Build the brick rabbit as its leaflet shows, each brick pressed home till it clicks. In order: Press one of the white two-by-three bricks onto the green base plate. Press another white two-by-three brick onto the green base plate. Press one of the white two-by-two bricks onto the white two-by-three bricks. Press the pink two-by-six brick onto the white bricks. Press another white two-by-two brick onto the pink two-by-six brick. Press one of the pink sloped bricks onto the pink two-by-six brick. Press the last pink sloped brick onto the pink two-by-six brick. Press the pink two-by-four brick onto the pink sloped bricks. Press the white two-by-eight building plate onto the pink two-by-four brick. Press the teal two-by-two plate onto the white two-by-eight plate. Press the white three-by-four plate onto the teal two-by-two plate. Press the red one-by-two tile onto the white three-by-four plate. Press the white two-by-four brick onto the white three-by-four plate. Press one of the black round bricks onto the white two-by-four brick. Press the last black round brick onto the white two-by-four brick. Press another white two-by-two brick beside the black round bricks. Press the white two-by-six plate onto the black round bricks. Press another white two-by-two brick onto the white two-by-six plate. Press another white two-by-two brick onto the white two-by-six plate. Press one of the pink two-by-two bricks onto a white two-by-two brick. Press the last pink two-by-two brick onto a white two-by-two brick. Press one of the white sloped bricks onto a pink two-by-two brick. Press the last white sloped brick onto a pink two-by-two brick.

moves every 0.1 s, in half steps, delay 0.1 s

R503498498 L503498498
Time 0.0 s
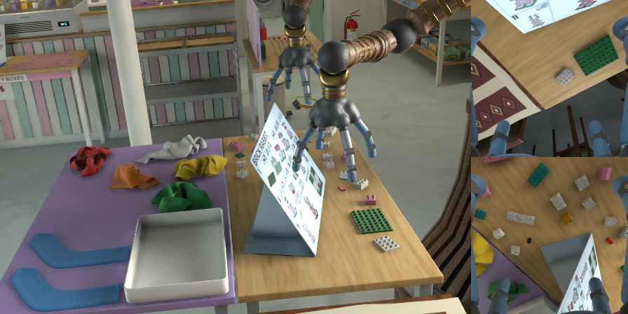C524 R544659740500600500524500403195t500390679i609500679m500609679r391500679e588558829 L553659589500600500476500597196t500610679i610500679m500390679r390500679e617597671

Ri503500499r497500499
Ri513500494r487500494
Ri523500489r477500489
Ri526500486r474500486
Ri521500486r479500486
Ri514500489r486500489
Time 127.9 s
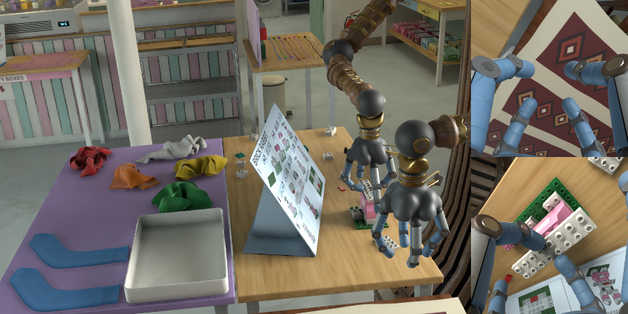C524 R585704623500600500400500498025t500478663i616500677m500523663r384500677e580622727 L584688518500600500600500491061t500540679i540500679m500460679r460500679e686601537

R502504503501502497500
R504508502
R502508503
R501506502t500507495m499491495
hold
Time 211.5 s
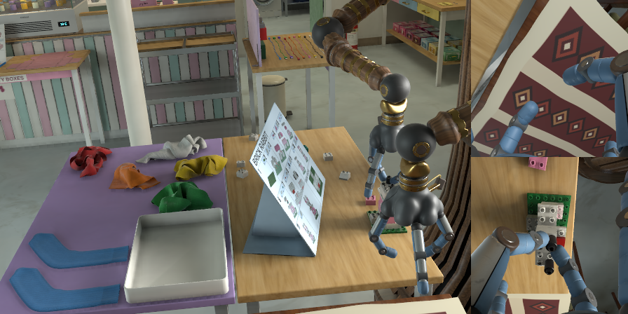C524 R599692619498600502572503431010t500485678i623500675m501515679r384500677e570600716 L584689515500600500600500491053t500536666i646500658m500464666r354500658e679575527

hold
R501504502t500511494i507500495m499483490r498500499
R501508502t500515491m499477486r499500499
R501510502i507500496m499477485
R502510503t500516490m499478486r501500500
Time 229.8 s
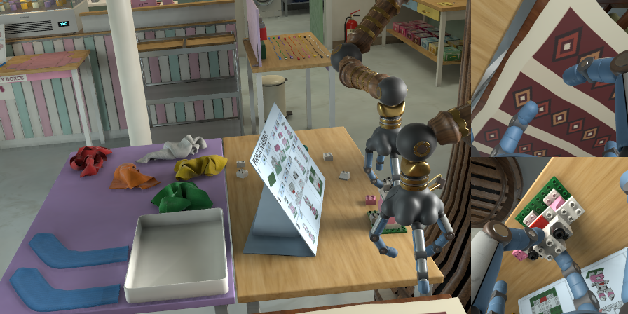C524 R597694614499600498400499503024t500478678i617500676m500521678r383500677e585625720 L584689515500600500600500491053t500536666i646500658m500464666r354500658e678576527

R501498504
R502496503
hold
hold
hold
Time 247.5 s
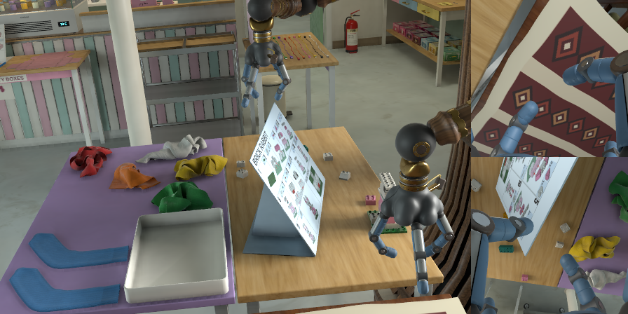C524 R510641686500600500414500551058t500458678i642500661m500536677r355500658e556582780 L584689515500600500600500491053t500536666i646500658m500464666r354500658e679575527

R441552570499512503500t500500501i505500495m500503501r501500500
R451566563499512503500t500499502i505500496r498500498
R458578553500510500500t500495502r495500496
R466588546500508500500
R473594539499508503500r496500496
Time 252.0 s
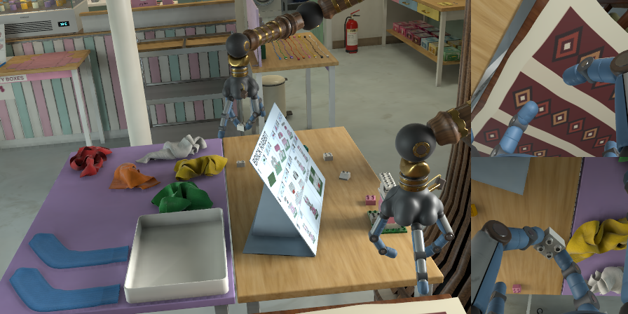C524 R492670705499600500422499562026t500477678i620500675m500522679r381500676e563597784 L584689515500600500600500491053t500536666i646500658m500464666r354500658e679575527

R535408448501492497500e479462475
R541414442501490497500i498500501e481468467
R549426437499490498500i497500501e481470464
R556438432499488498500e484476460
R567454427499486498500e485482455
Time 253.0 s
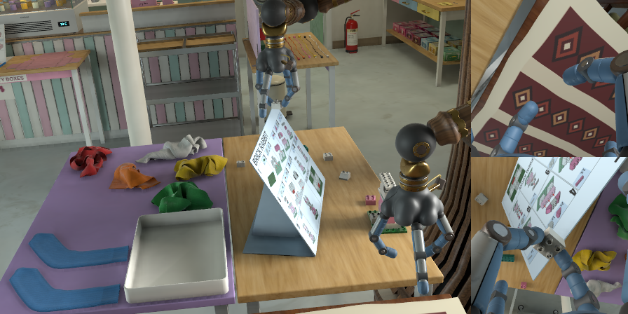C524 R523643668499600500410499544026t500477678i615500677m500522679r385500677e556587769 L584689515500600500600500491053t500536666i646500658m500464666r354500658e679575527

R582530435500488500500e504518447
R583534436499488498500e507522445
R580538436499486498500e509524444
R577540438499486498500e511522440
R579542439500488500500e513522439
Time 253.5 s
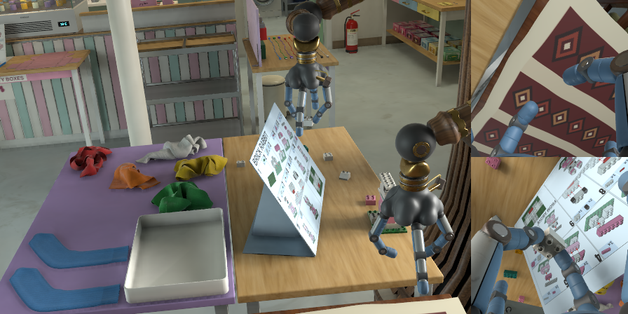C524 R545653649500600501405500532026t500477678i615500677m500522679r385500677e557592754 L584689515500600500600500491053t500536666i646500658m500464666r354500658e679575527

R579540439498488501500e514522438
R578540437497488499500e518522436
R579540439499488498500e521520434
R579540439498488501500e523518430
R578538437498488501500e525518429
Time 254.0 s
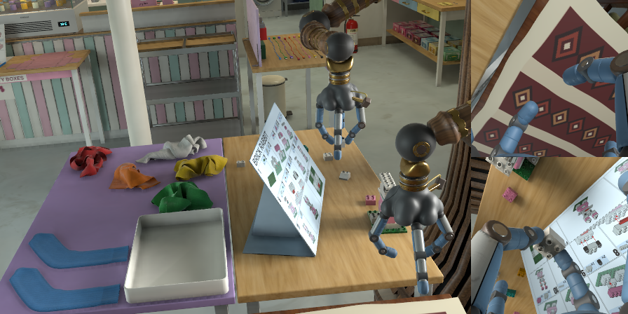C524 R567665631500600501402500521026t500477678i615500677m500522679r385500677e562598737 L584689515500600500600500491053t500536666i646500658m500464666r354500658e679575527

R580536436500488500500e528516426
R580536436498488501500e531514427
R579536439497488499500e535512429
R573536443497488499500e537512433
R560536453498490501500e534510442
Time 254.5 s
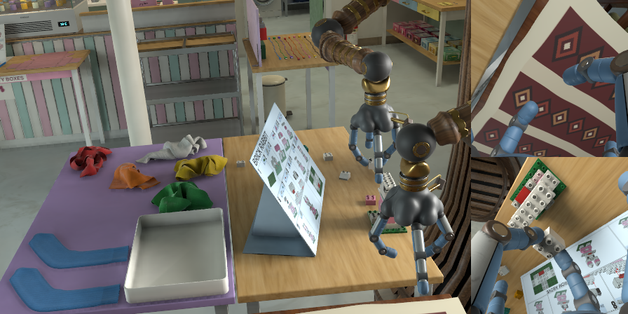C524 R588676613500600501400500509026t500477678i615500677m500522679r385500677e570602717 L584689515500600500600500491053t500536666i646500658m500464666r354500658e679575527

R547534467498492501500
R527526480
R512520492
R504510499
hold
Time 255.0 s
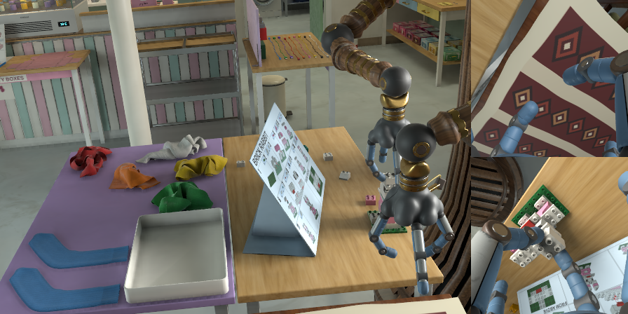C524 R596684606499600501400499505026t500477678i615500677m500522679r385500677e576605708 L584689515500600500600500491053t500536666i646500658m500464666r354500658e679575527

hold
R502498503
hold
hold
R502500506500496500500t500518490i502500499m501474484r498500500
R503502508499494498500t500522487m501468479
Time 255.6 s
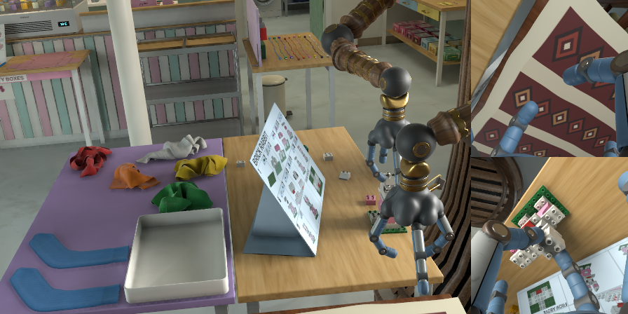C524 R597684606500600500400500504026t500477678i615500677m500522679r385500677e576605708 L584689515500600500600500491053t500536666i646500658m500464666r354500658e679575527

R502504506t500523487i501500500m501467479r499500500
R501506504r501500500
R503504501i499500501m500467479
R506502501
hold
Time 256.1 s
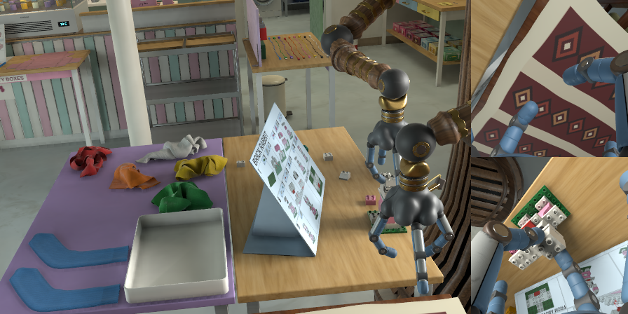C524 R597685606500600500400500502025t500478678i617500677m500522678r384500677e576606709 L584689515500600500600500491053t500536666i646500658m500464666r354500658e679575527

R503500505
R501500504
R499502503
R501506502
R502508503
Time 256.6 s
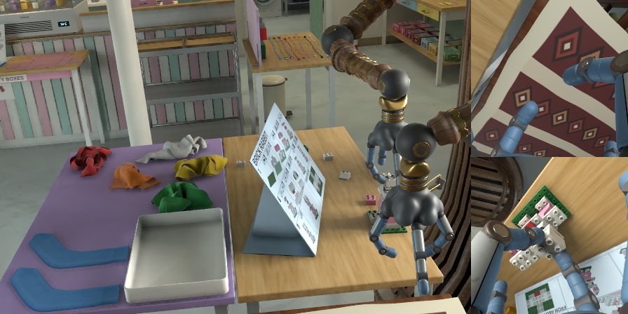C524 R597686606500600500400500502025t500478678i616500677m500522678r384500676e576606709 L584689515500600500600500491053t500536666i646500658m500464666r354500658e679575527

R501510504
R502514506
R502514506
R501514509
hold
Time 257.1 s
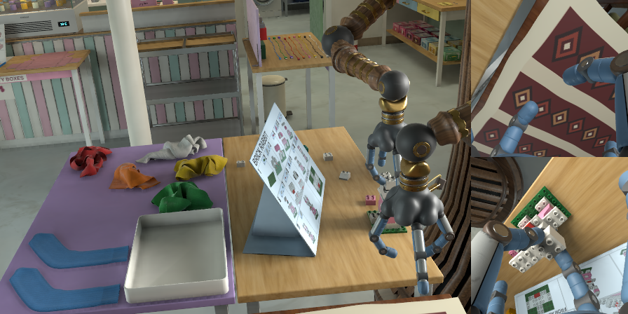C524 R597687606500600499400500502025t500478678i616500677m500522678r384500676e577607709 L584689515500600500600500491053t500536666i646500658m500464666r354500658e679575527

R503512508
R502506506
R502500503e501490487
R502498503e501492487
Re502496492
hold
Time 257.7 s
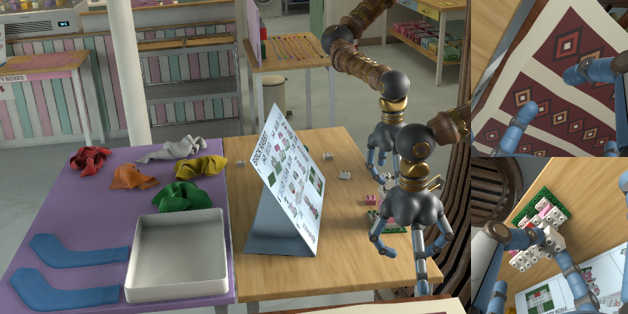C524 R597687607500600500400500502025t500478678i616500677m500522678r384500676e576606709 L584689515500600500600500491053t500536666i646500658m500464666r354500658e679575527

hold
Rt500517491m500474485r501500500
R501498502t500506497m500491496r501500500
Rt500499500m500501500r499500500
R502496503t500499500r499500500
R501484509t500499500m500502500
R496472519t500498499m500502499
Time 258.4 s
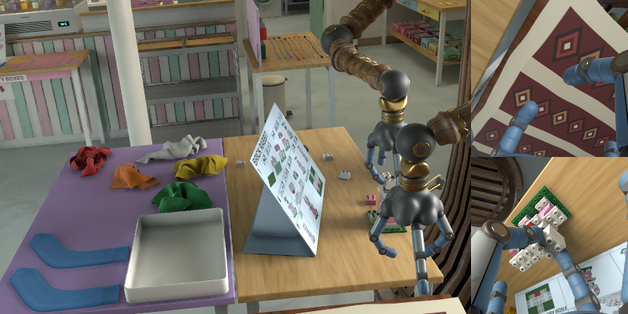C524 R597686607500600500400500502030t500475679i616500677m500524679r383500676e576606709 L584689515500600500600500491053t500536666i646500658m500464666r354500658e679575527

R488470548500502500500t500495499i505500497m500506499r495500498
R483478576t500489500i517500491m500511500r484500491e471504565
R477494594500504500500t500486501i517500490m500514501r480500488e473510582
R473506601t500490501i516500490r481500488e478516591
R475514605502502499500i515500489r486500490e485518594
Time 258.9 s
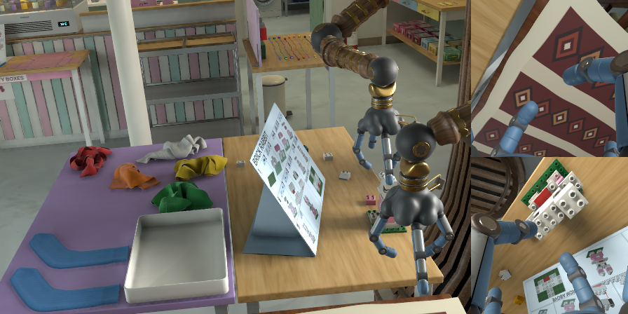C524 R592681624500600499400500504054t500462679i631500669m500536679r367500667e570607725 L584689515500600500600500491053t500536666i646500658m500464666r354500658e679575527

R477520604i512500491m500503500r491500493e489516593
R476524602e494514593
R476526602i503500497r497500497e496510593
R478526602502498499500e499506594
R478526602e504504593
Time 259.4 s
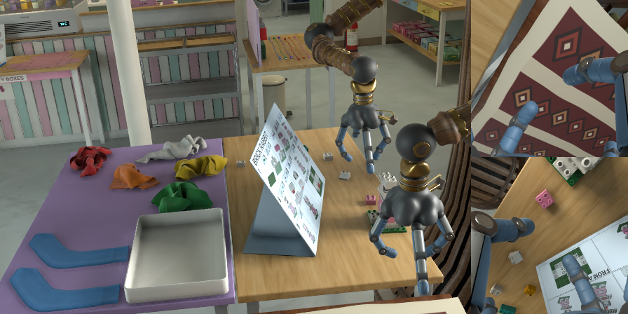C524 R585687652500600499400500504061t500460679i644500659m500541679r355500659e567612753 L584689515500600500600500491053t500536666i646500658m500464666r354500658e679575527

R478528602503498501500i504500496e508502593
R480530601503498501500e511498591
R482530600502496499500e516494590
R483530602502496499500e519490591
R483528602503496501500e519486588
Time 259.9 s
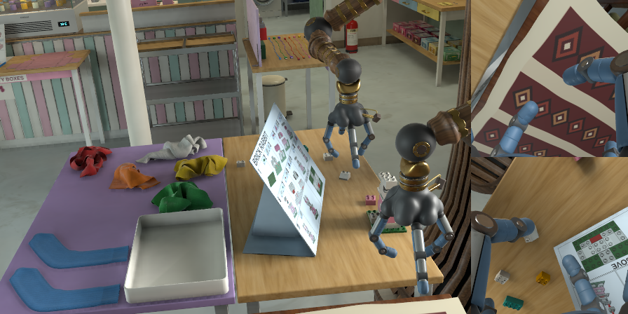C524 R579696680501600499400501501061t500460679i643500660m500541679r354500658e570612782 L584689515500600500600500491053t500536666i646500658m500464666r354500658e679575527

R485528601e522484586
R486528602502496499500e527480585
R486528602e529476584
R484526604500496500500e530474579
R485526601500496500500e530472576
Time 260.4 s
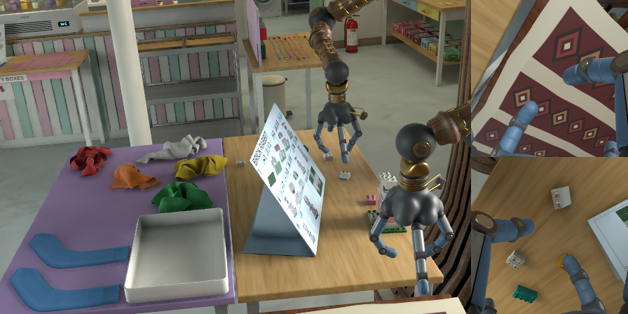C524 R575704708500600499400500498061t500460679i643500660m500541679r354500658e578607807 L584689515500600500600500491053t500536666i646500658m500464666r354500658e679575527

R485526598500496500500e533472569
R487526594e532474560
R489524581503498501500
R493524562
R495522537
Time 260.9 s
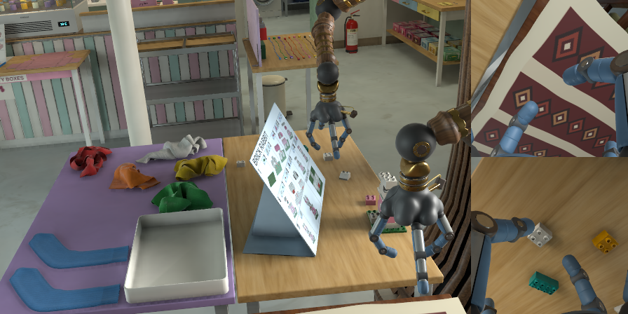C524 R571711733500600500400500494061t500460679i643500660m500541679r354500658e588599826 L584689515500600500600500491053t500536666i646500658m500464666r354500658e679576527

R498516518500500500500
R502508506
hold
hold
hold
R505504504t500505500i503500497m500495500
